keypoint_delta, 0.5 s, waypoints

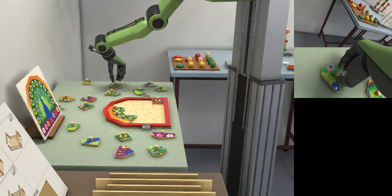R -151 579 1896, -2 100 -2, 67 3 74, 22, tips 15 29 125, 24 65 126, 7 66 126, -10 40 66. Base. Camera 1404, 0 34 94, 100 -1 0

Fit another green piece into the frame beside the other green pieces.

R501517502511500510483500480t500509499i500488500m500488500r500500499
